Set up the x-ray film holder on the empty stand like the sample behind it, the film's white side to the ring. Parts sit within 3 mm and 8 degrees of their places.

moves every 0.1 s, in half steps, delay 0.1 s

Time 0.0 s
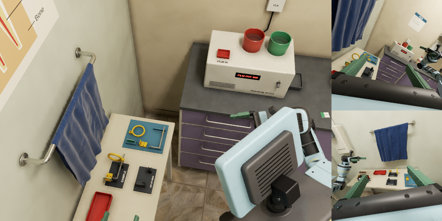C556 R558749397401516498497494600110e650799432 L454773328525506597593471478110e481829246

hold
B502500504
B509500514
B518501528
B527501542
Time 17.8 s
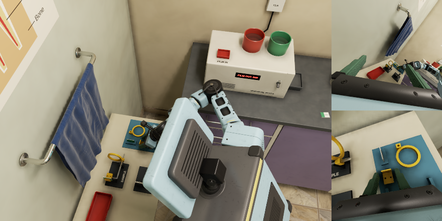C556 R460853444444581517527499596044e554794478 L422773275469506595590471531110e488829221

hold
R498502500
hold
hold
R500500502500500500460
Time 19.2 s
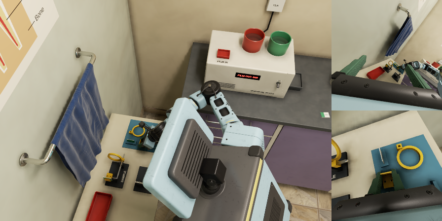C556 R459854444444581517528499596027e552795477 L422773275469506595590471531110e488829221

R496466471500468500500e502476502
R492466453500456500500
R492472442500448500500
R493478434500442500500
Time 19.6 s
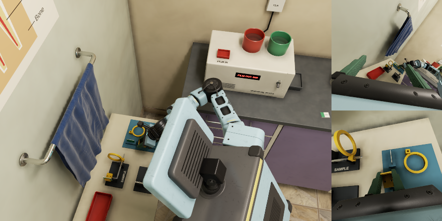C556 R458847438442581505507499600027e553790478 L422773275469506595591471531110e488829221

R493484432498440500500
R495486433498438500500
R497488433500438500500e473486494
R497490433500438500500e463486491
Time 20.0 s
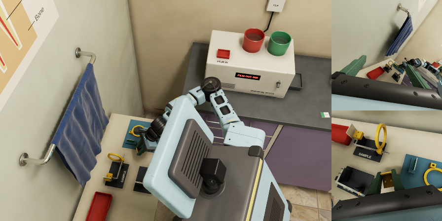C556 R457843424445581479464500593027e550788478 L422773275469506595590471531110e488829221

R497492433500438500500
R499494433500438500500
R501496434500440500500
R503496434500440500500
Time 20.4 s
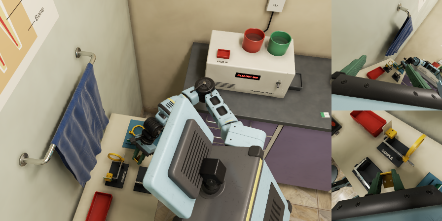C556 R456842409460581458427499568027e542787475 L422773275469506595590471531110e488829221

R504498440500442500500
R503500448500450500500
R503502462500464500500
R503500476500476500500
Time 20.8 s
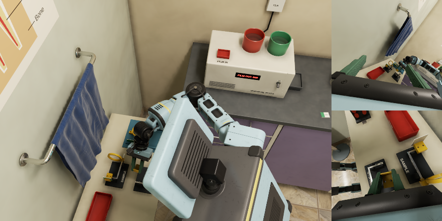C556 R457841396481581445406500533027e531789470 L422773275469506595590471531110e488829221

hold
R500500498
R500502500500500500500
hold
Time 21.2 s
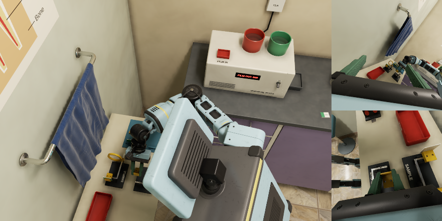C556 R457841393487581443403500523027e527790468 L422773275469506595590471531110e488829221

hold
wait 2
R502498488
R502498474
R500500458e478492487
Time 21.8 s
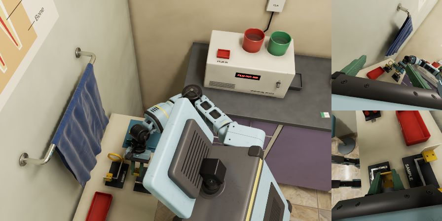C556 R457841392487581443403500523027e527790468 L422773275469506595590471531110e488829221

R501500450
R500500458498500502500
R500504472
R500504486
